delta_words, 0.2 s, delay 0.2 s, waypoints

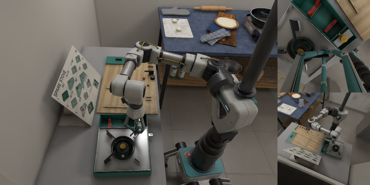R 17 850 495, 3 100 -4, 96 -2 29, 0, tips 0 -5 199, 5 2 199, -8 5 200. Base. Camera 963, 3 75 66, 100 -4 0

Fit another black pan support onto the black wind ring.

R down 7 away 3 tipnear 7 cw 1 tipleft 6 open 9t500511495i484491493m519488492 B500500500
